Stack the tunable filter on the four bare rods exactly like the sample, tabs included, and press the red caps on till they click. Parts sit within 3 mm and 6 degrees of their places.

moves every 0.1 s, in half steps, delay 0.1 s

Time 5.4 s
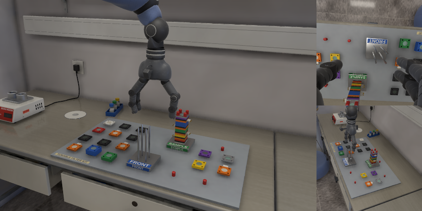C520 R494579459499600500408499539109t500433677i515565678m485565678e414461390

Re508498503
hold
hold
hold
hold
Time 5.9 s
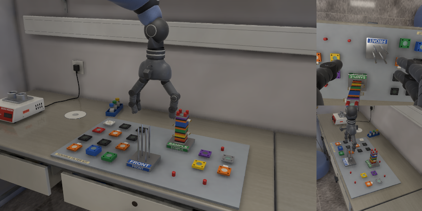C520 R494579459499600500408499539109t500433677i515565678m485565678e415460390

hold
R494496497 B500500501
R493496491500502500500 B501499503
R492496485 B502498506
R489496478500502500500 B502497508
R487496471500504500500 B502496510
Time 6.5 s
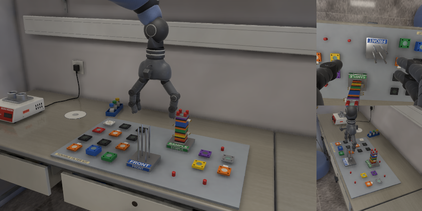C520 R494580459499600500408499539109t500433677i515565678m485565678e416460389

R486494465500506500500 B503495512
R483496460500506500500 B504495514
R482498456500506500500 B504494516
R482496451500506500500e488502459 B504494517
R477496446500508500500 B505493519
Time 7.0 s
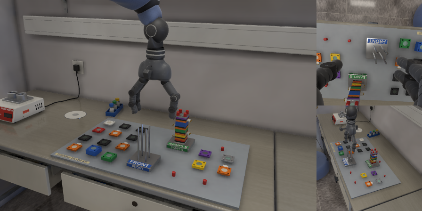C520 R494579459499600501408499539109t500433677i515565678m485565678e420460384

R476496443500508500500 B506493521
R476498438500508502500 B506492522
R475496437498510501500 B505492522
R473494436498510499500 B506492523
R472494435500510500500e478508441 B506492523
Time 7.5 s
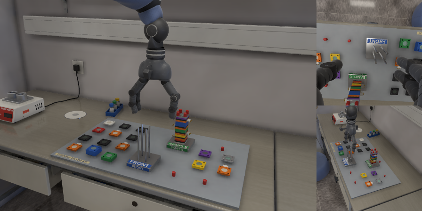C520 R494579459499600500408499539109t500433677i515565678m485565678e427462378

R475496435500510500500 B506491523
R474498434500508500500 B506491524
R477496436500508500500 B506492523
R477496437499508502500 B506492522
R475496440497508501500 B506492522
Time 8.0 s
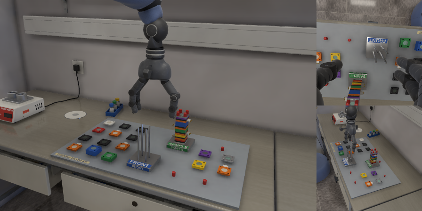C520 R494579459499600501408499539109t500433677i515565678m485565678e433466372

R477496442498508499500e482516451 B505492521
R478496446500508500500e482516452 B505493519
R481496451500508500500 B505494518
R481498456499506502500 B504494516
R484496461497506501500 B503495514
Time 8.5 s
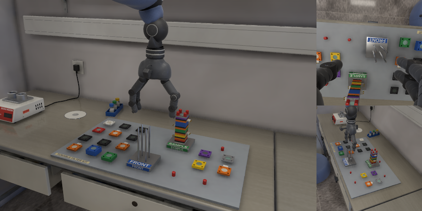C520 R494579460499600501408499539109t500433677i515565678m485565678e439470369

R484496465 B503496512
R487496473500504500500 B503496510
R491496479500504500500 B502497508
R493498485 B501498506
R493496492 B501499504
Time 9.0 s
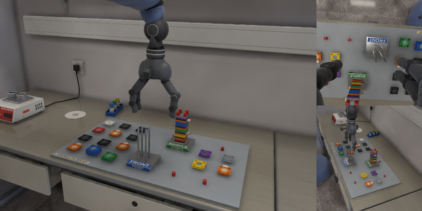C520 R494580460499600501408499539109t500433677i515565678m485565678e442474367

hold
hold
hold
hold
E488500
E462500
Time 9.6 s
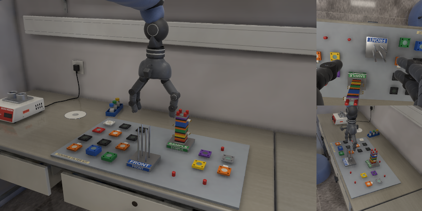C520 R494579460499600500408499538109t500433677i515565678m485565678e443474367

E430500
E406500
E400500
E416500
E447500
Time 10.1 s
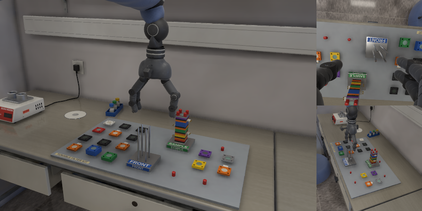C520 R494579460499600500408499538109t500433677i515565678m485565678e443474367

hold
hold
hold
hold
hold
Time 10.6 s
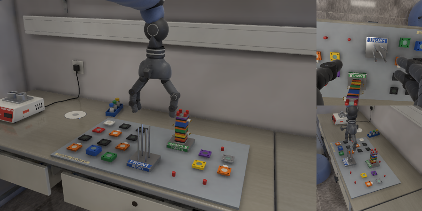C520 R494579460499600500408499538109t500433677i515565678m485565678e443474367

hold
R486504516500492500500t500507500i500496500m500496500
R473514537500482500500t500514500i500489500m500489500
R461524559500470500500i500489500m500489500
R454532575500462500500t500508500i500489500m500489500e521482556
R448534581500460500500t500503500i500489500m500489500e523480565
